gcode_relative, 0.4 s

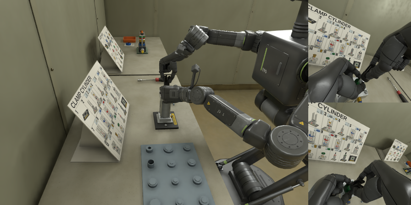R 544 -34 230, 2 3 -100, 80 -60 0, 7, tips 15 31 124, 15 61 126, 7 45 63, -10 43 56, -22 42 51. L 543 -29 180, 0 -91 -42, -100 0 0, 2, tips 15 -34 124, 16 -58 125, 6 -45 63, -10 -43 56, -22 -42 51. Base. Camera 682 778 614, -9 -85 -53, -100 9 2

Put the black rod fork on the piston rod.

T1 G91 G1 X-0.5 Y0.7 Z0.7 A0.1 B0.5 C-21.4 S7.8
T1 M100 (thumb) -2.8 -12.2 3.0
T1 M100 (index) -2.1 13.7 4.0
T2 G91 G1 X0.1 Y1.2 Z0.0 A0.0 B0.0 C0.0 S0.0
